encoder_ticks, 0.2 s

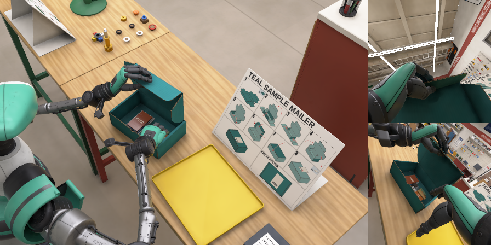R joints 131 78 -114 136 76 -47 30, 459 -156 949, 14 9 -99, 81 56 17, 96, tips 15 -13 123, 21 104 125, 4 107 125, -13 107 121, -28 105 102. L joints 40 30 -40 114 -70 -17 114, 590 -1 1059, 79 -60 -14, -18 -1 -98, 0, tips 16 -38 125, 24 -52 125, 5 -53 125, -13 -53 121, -26 -53 109. Torso joints 182. Base. Camera 20 -780 2048, 43 44 -79, 72 -69 0
3538,2937,747,3590,2910,1518,2393,96,15,-13,123,21,104,125,4,107,125,-13,107,121,-28,105,102,2506,2395,1593,3347,1250,1850,3349,0,16,-38,125,24,-52,125,5,-53,125,-13,-53,121,-26,-53,109,182,0,0,2048

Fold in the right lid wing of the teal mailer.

3538,2937,747,3589,2911,1519,2392,96,15,-13,123,21,106,125,4,106,125,-13,107,121,-28,105,102,2504,2392,1594,3344,1247,1854,3355,2,16,-37,125,25,-53,124,5,-54,125,-13,-56,121,-27,-55,109,182,0,0,2048
